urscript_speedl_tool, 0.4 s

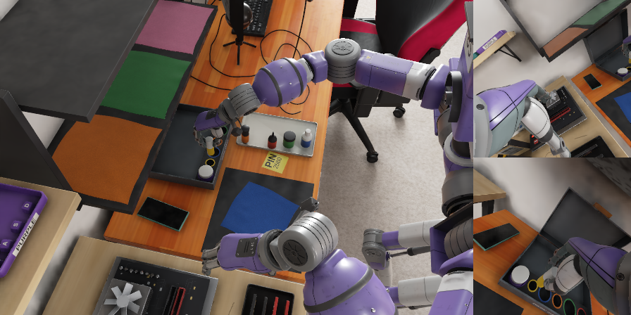R -91 996 753, 1 100 0, -97 1 22, 15, tips 15 31 124, 24 60 125, 6 61 125, -10 42 56. L 1 767 287, 0 100 0, 97 0 -22, 96, tips 15 12 123, 21 -106 124, 4 -106 125, -13 -107 122. Base. Camera 1128, -1 82 57, 100 1 0

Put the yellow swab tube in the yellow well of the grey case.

speedl(in_tool([0.009, 0.007, 0.079, 0.00, 0.00, 0.00]), a=5) # right
rq_move(254) # right
set_thumb([0.000, 0.000, 0.000]) # right
set_index([0.000, 0.000, 0.000]) # right
set_middle([0.000, 0.000, 0.000]) # right
set_ring([0.000, 0.000, 0.000]) # right
speedl(in_tool([0.000, 0.000, 0.000, 0.00, 0.00, 0.00]), a=5) # left
rq_move(0) # left
set_thumb([0.000, 0.000, 0.000]) # left
set_index([0.000, 0.000, 0.000]) # left
set_middle([0.000, 0.000, 0.000]) # left
set_ring([0.000, 0.000, 0.000]) # left
set_base([0.000, 0.000, 0.000])
